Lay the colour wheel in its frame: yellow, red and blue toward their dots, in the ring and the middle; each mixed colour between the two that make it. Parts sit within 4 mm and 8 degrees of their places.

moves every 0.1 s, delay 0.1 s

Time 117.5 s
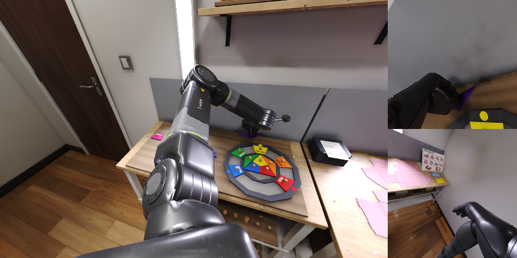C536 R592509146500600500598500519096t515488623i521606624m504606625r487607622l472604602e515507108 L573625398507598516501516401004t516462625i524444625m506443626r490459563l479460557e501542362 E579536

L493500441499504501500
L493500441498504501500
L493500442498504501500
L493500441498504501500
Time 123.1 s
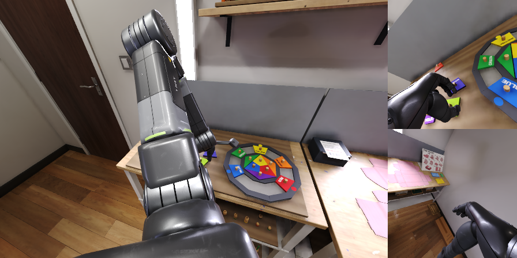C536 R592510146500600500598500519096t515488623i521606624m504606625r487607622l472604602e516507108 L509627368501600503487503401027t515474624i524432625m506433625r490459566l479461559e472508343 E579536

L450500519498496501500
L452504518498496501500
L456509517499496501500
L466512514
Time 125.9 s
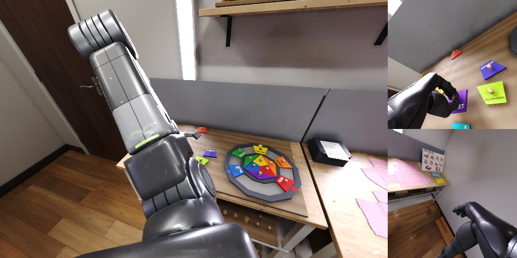C536 R593510146500600500598500519096t515488623i521606624m504606625r487607622l472604602e516507109 L484627378500600500480500402004t515463624i524446626m506443625r490460563l479461557e456507333 E579536

L528497484501531499500
L529499484501532499500
L529499483501532499500
L530499483500532498500
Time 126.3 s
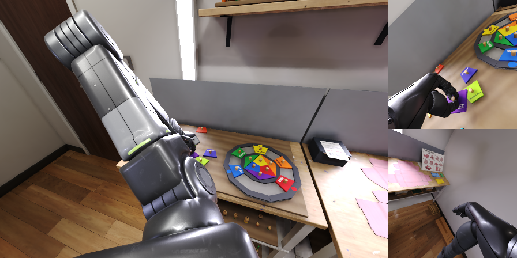C536 R593510146500600500598500519096t515488623i521606624m504606625r487607622l472604602e516507109 L495626371501600502442502419004t515463624i524446626m506443625r490460563l479461557e447511330 E579536

L530500484500532498500
L530500484500533499500
L530499484500532499500
L531499483500532499500
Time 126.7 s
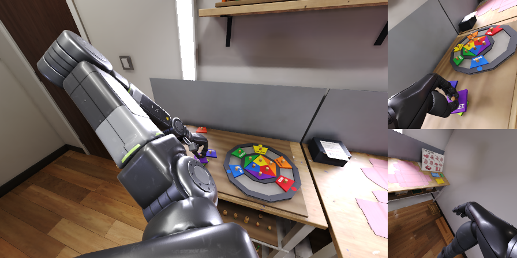C536 R593510146500600500598500519096t515488623i521606624m504606625r487607622l472604602e516507109 L506626365504600501412503453004t515463624i524446626m506443625r490460563l479461557e440520330 E579536

L531499484500532498500e487533509
L530499483500533498500e491536512
L529499485499532499500e498534516
L530499484499532499500
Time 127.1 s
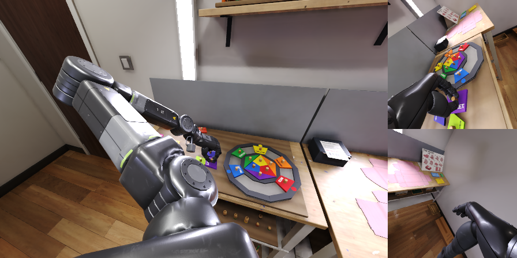C536 R593510146500600500598500519096t515488623i521606624m504606625r487607622l472604602e516508109 L518626358506600499400506496004t515463624i524446626m506443625r490460563l479461557e437533336 E579536

L531500483499532499500
L530499483499532499500
L530499483499532499500
L530499483499532499500
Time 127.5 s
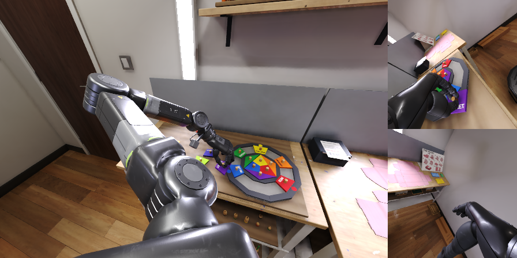C536 R593509146500600500598500519096t515488623i521606624m504606625r487607622l472604602e516507108 L530626351505600495409507540004t515463624i524446626m506443625r490460563l479461557e445542346 E579536

L530500484499531499500e534523527
L531499484498532499500e537524526
L531499484498532500500e543523525
L530500483499532500500e547521522
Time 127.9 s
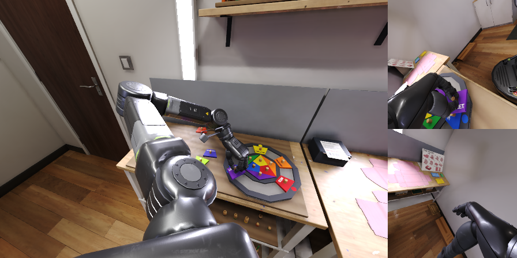C536 R593510146500600500598500519096t515488623i521606624m504606625r487607622l472604602e516508108 L541626344504600491435509575004t515463624i524446626m506443625r490460563l479461557e460551357 E579536

L530500483499532500500
L530500483499532500500
L530499483499531500500
L528502484499529500500
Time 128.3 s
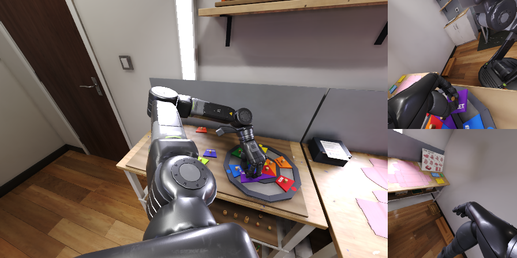C536 R592509146500600500598500519096t515488623i521606624m504606625r487607622l472604602e515507108 L553626338499599489475511596004t515463624i524446626m506443625r490460563l479461557e481559363 E579536

L523506487499524500500
L515511491500516500500
L508514496500508501500
L503511499500503501500
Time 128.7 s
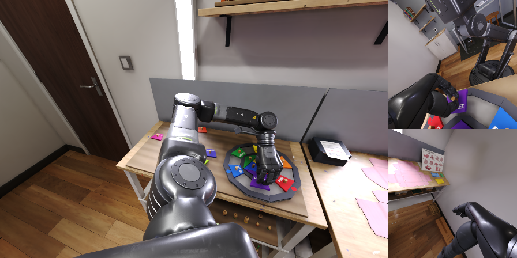C536 R592510146500600500598500519096t515488623i521606624m504606625r487607622l472604602e515508108 L560629333496599489504511599004t515463624i524446626m506443625r490460563l479461557e494565364 E579536

L501504499500501500500
hold
L500499500
hold
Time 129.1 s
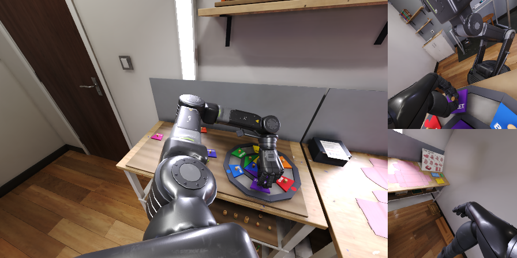C536 R592510146500600500598500519096t515488623i521606624m504606625r487607622l472604602e515508108 L561631333495599489505512599004t515463624i524446626m506443625r490460563l479461557e495565364 E579536

L501502501497500501500
L501504501494501503500
L501507501493501504500
L501508501
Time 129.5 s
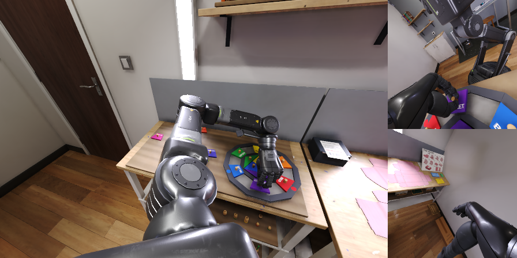C536 R592510146500600500598500519096t515488623i521606624m504606625r487607622l472604602e515508108 L561632333493598484506517598004t515463624i524446626m506443625r490460563l479461557e498567364 E579536

L501507501
L501503503
L501502501504500499500
L500503498510500496500
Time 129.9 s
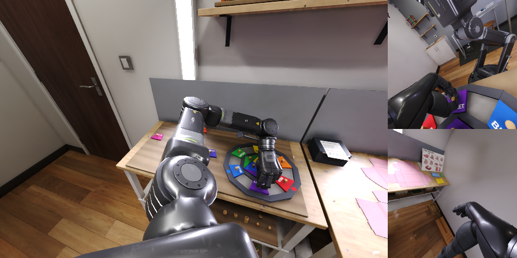C536 R592510146500600500598500519096t515488623i521606624m504606625r487607622l472604602e515508108 L561634334492598482506519598004t515463624i524446626m506443625r490460563l479461557e498567363 E579536

L500503496511500495500
L500501498507500497500
hold
hold
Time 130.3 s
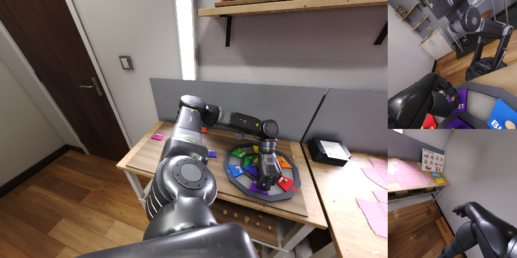C536 R592510146500600500598500519096t515488623i521606624m504606625r487607622l472604602e515508108 L561636333496600493506507600004t515463624i524445626m506442625r490460563l479461557e496566364 E579536

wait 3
L501500501
hold
Lt500498500m500502499r500500499l500500499
hold
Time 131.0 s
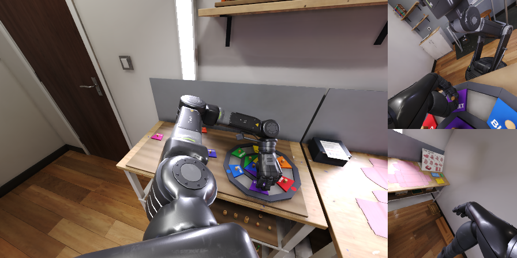C536 R592510146500600500598500519096t515488623i521606624m504606625r487607622l472604602e515508108 L561636334496600493506507600004t515463624i524445626m506442625r490460563l479461557e496566364 E579536

hold
L501501500i499502499
Lt500499500i500501500m500501500
Lt500501500i500499500m500499500
L501498501t500502500i500499500m500498500
L500491500t500503500i500498500m500497500
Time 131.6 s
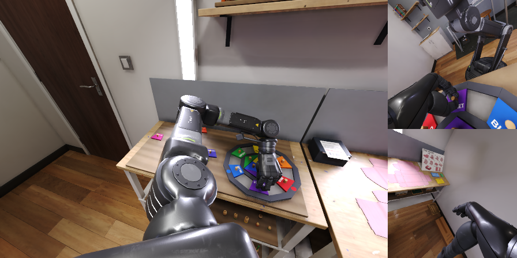C536 R592510146500600500598500519096t515488623i521606624m504606625r487607622l472604602e515508108 L561636334496600493506507600006t515464624i524444626m506441625r490460562l479461556e496566364 E579536

L500484500500499500500t500503500i500497500m500497500
L495481501500497500500t500506500i499492500m500494500r500500501l500500501
L487482504500494500500t500508500i500487500m500492500r500500502l500500502
L474488508500488500500i500491499m500495500
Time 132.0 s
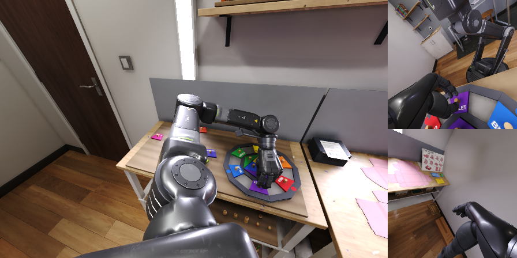C536 R592510146500600500598500519096t515488623i521606624m504606625r487607622l472604602e515508108 L558629334497600493502507600020t515470625i524436626m506435625r490460563l478461557e491564364 E579536

L463493512501483500500i500496499r500500502l500500502
L457498513501481500500r500500502
L456499514501480500500e443477486
L458500513501480500500l501500501e446480482
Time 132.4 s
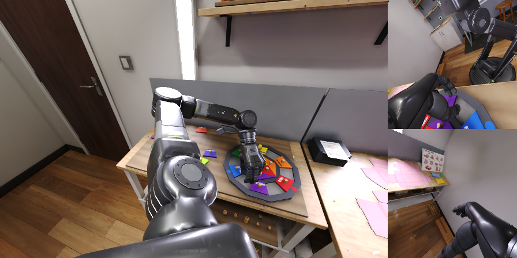C536 R592509146500600500598500519096t515488623i521606624m504606625r487607622l472604602e515507108 L543628339499600494477506597026t515474624i524432625m506432625r490460566l478461559e471555361 E579536

L458499513501480500500
L458499513501480500500
L458499514501480500500
L458500513501480500500e458483471
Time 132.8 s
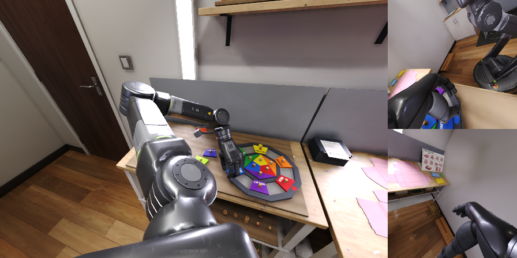C536 R592509146500600500598500519096t515488623i521606624m504606625r487607622l472604602e516507109 L525627345501600495451504587026t515474625i524432625m506432625r490460566l479461560e451546351 E579536

L458500513501480501500e461486469
L458500513501480501500e464488468
L458500514501480501500e468489467
L458499514501480501500e470490466
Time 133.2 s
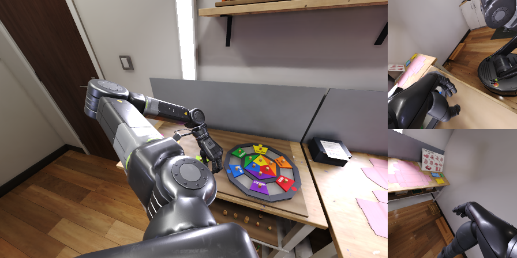C536 R593509146500600500598500519096t515488623i521606624m504606625r487607622l472604602e516507108 L508628351501600497428503570026t515474625i524432625m506432625r490460566l479461560e437541338 E579536

L458499514501480501500
L458499513501480501500
L458499513501480501500
L458499513501480501500
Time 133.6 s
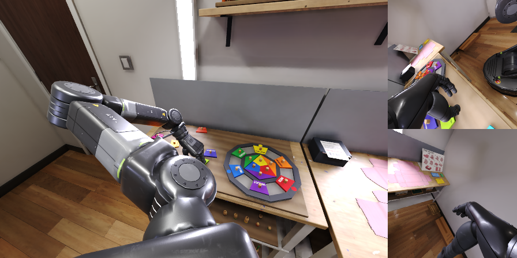C536 R593510146500600500598500519096t515488623i521606624m504606625r487607622l472604602e516507109 L491628356501600499412502547026t515474625i524432625m506432625r490460566l479461560e427538325 E579536

L459500514501481501500e488491475
L462505513500482501500e497484486
L466510512500484501500e504482495
L475512509501488501500e506487501
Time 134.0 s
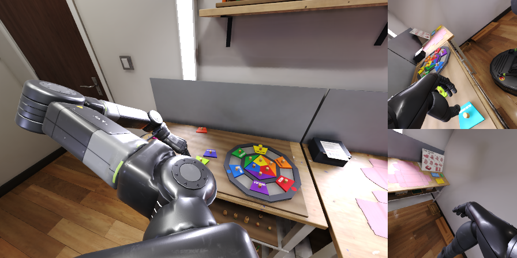C536 R593510146500600500598500519096t515488623i521606624m504606625r487607622l472604602e516507109 L475630362501600499403501523026t515474625i524432625m506432625r490460566l479461560e425533319 E579536

L484511506501492501500e504494503
L492507502e502497502
hold
L501500499500500500500
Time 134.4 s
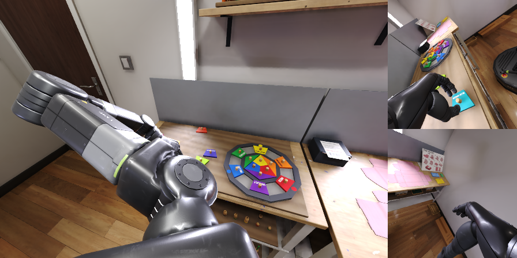C536 R593510146500600500598500519096t515488623i521606624m504606625r487607622l472604602e516507109 L470633363500600500401500516026t515474625i524432625m506432625r490460566l479461560e427531320 E579536

hold
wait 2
L501506500t500497500i500503500m500503500e502501505
L502512500t500494500i500505500m500505500e505502510
L501513500i500505500m500505500e505502510
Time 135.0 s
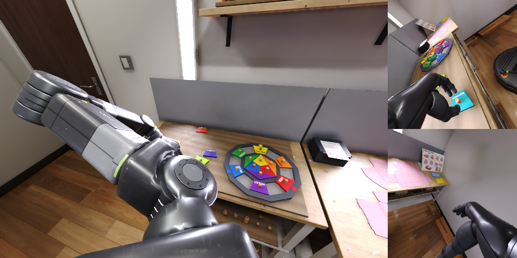C536 R593510146500600500598500519096t515488623i521606624m504606625r487607622l472604602e516507109 L471635363500600500401500516023t515472625i524434625m506434625r490460566l479461560e428532322 E579536

L501508500t500495500i500505500m500505500e504501507
Lt500495500i500505500m500505500
L501500500t500495500i500505500m500505500
Lt500495500i500506500m500505500
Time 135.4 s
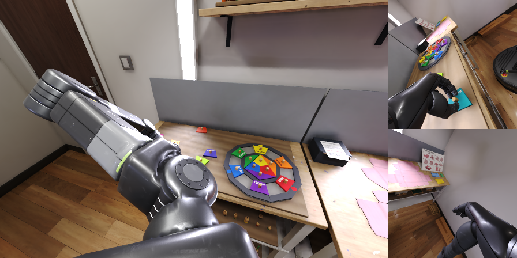C536 R593510146500600500598500519096t515488623i521606624m504606625r487607622l472604602e516507108 L471638363500600500401500516010t515466625i524440626m506441625r490460566l479461560e429532324 E579536

Lt500495500i500506500m500505500
Lt500500499i500503500m500505500
L501498500t501496499i499502499m500501499r500500499l500500499
L501493500r500500498l500500498e503492500
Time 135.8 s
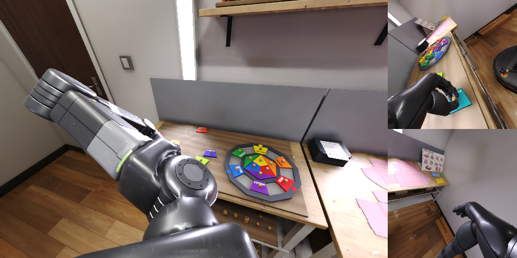C536 R593510146500600500598500519096t515488623i521606624m504606625r487607622l472604602e516507109 L471638363500600500401500516005t515465625i524444626m506445626r490460566l479461560e429532324 E579536

L502486500r500500497e508484501
L506478500l500500498e512477500
L513474501500500501500
L525476502500501501500
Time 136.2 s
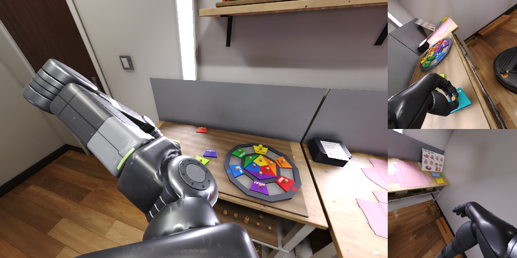C536 R593509146500600500598500519096t515488623i521606624m504606625r487607622l472604602e516507109 L472631363500600500401500516005t515463625i524443626m506443625r490460563l479461557e433523324 E579536

L536482503501501502500
L545491504501502502500
L551497504500502502500
L554499505500502502500
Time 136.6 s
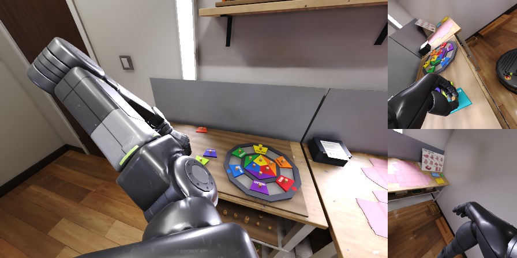C536 R593509146500600500598500519096t515488623i521606624m504606625r487607622l472604602e516507109 L486626365497600501402497518005t515463625i524443626m506443625r490460563l479461557e441518331 E579536

L555499505501502502500
L555499505501502502500e528500524
L555499504501502502500
L555499504501502502500
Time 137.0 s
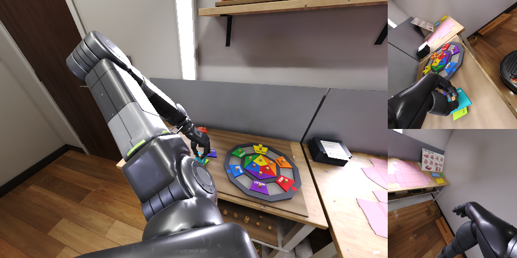C536 R593509146500600500598500519096t515488623i521606624m504606625r487607622l472604602e516507108 L508626366494600501402494521005t515463625i524443626m506443625r490460563l479461557e454518341 E579536

L555499504501502502500
L555499505502502502500
L554500505502502502500t499497499r500499499
L549502504501502502500
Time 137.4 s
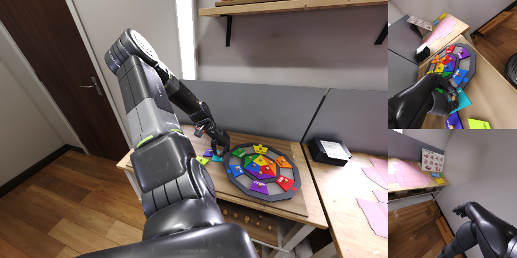C536 R592509146500600500598500519096t515488623i521606624m504606625r487607622l472604602e516507108 L529626368490599503403490524005t515463625i524443626m506443625r490460563l479461557e471518349 E579536

L542504503501502501500
L529510502
L516514501
L507511501
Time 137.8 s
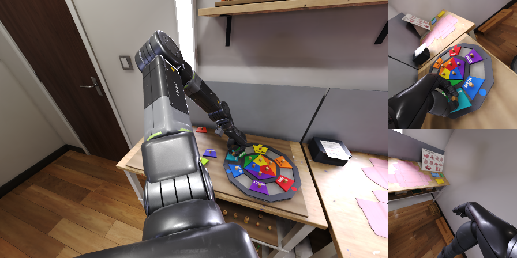C536 R592509146500600500598500519096t515488623i521606624m504606625r487607622l472604602e515507108 L543629370488599504404488526005t514463625i524443626m506443625r490459562l479461557e480522354 E579536

L503504500500500500500
hold
hold
Lt501497499
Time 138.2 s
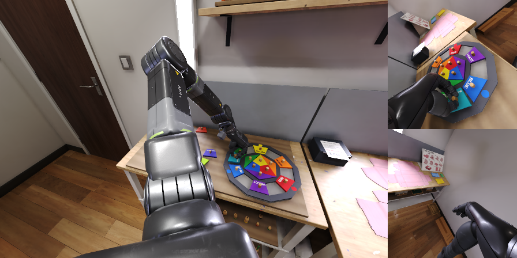C536 R592509146500600500598500519096t515488623i521606624m504606625r487607622l472604602e515507108 L544631370489599504404488526005t514463625i524443626m506443625r490459562l479461557e481523355 E579536

L501499500
hold
L500501501500496500500
L500504501500493501500
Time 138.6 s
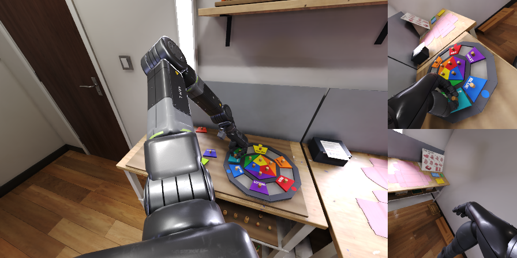C536 R592509146500600500598500519096t515488623i521606624m504606625r487607622l472604602e515507108 L544631370489599504404488524005t514463625i524443626m506443625r490459562l479461557e481523355 E579536

L500504500
L501504500
L501504500500499500500
L501506499
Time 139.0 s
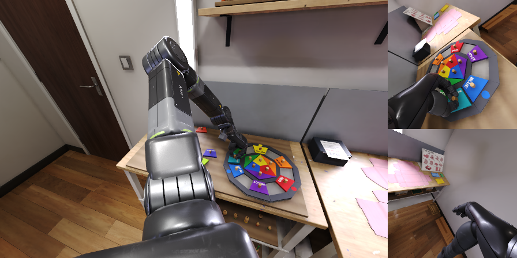C536 R592509146500600500598500519096t515488623i521606624m504606625r487607622l472604602e515507108 L544633370488599503403487519005t514463625i524443626m506443625r490459562l479461557e482523355 E579536

L503504498
L505503498
L505503498499500499500
L503503500498500498500
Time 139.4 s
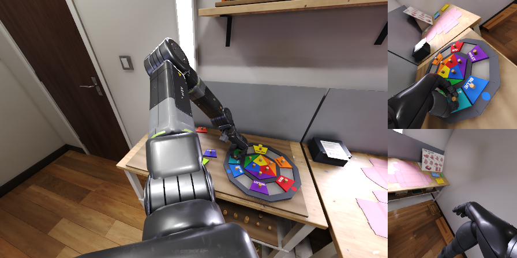C536 R592509146500600500598500519096t515488623i521606624m504606625r487607622l472604602e516507109 L545634370488599503403488519005t515465625i524444626m506445624r490459562l479461557e483524356 E579536

L499504501497500494500
L497504502496500490500
L498504500497500492500
hold
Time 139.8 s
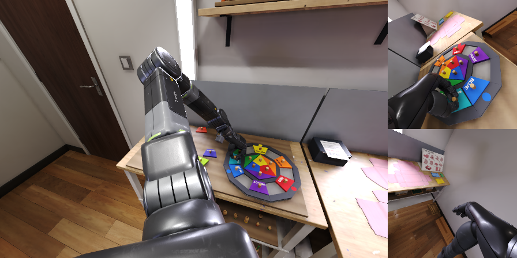C536 R592509146500600500598500519096t515488623i521606624m504606625r487607622l472604602e516507109 L545635370499600499402499519005t515465625i524444625m506445624r490459562l479461557e475530357 E579536

hold
hold
L500500500499501500500
L500496500499501501500
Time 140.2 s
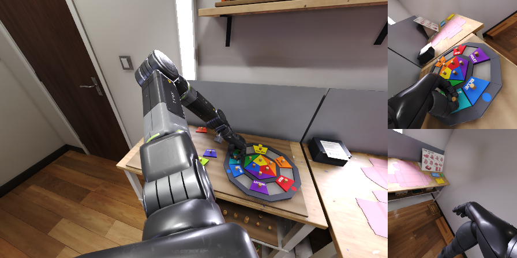C536 R592510146500600500598500519096t515488623i521606624m504606625r487607622l472604602e516507109 L545635370499600499402499519005t515465625i524444625m506445624r490459562l479461557e474530357 E579536

L501494500498501505500
L502494500498501510500e518488500
L502494501497501513500e524487500
L503495501497501512500
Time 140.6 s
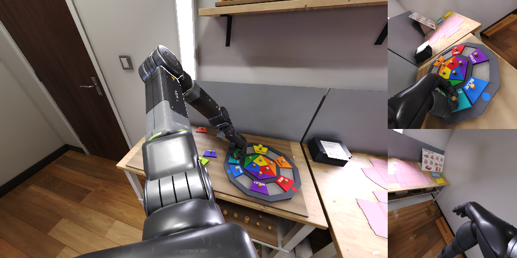C536 R592510146500600500598500519096t515488623i521606624m504606625r487607622l472604602e516508108 L545633370488599496403489521005t515464625i524443626m506444625r490459562l479461557e480527356 E579536

L502497500498501508500
hold
hold
hold
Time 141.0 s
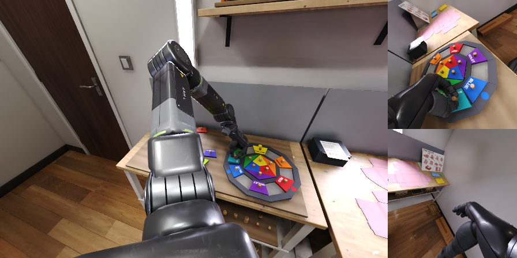C536 R592510146500600500598500519096t515488623i521606624m504606625r487607622l472604602e515508108 L544632370481598494404483522005t514464625i524443626m506444625r490459562l479461557e485525356 E579536

L501499500
L501500500501498498500
L500501500502496495500
L499504499502496495500
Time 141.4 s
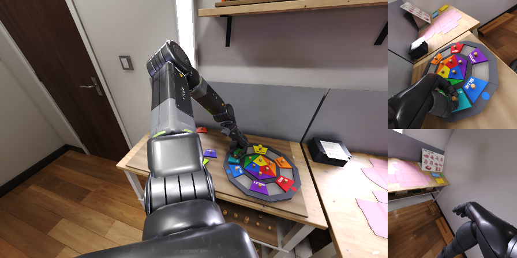C536 R592510146500600500598500519096t515488623i521606624m504606625r487607622l472604602e515508108 L544632370484599495403485519005t514464625i524443626m506444625r490459562l479461557e483525356 E579536

L499506499501498497500
L501506499
L504503499
L505501499500500499500
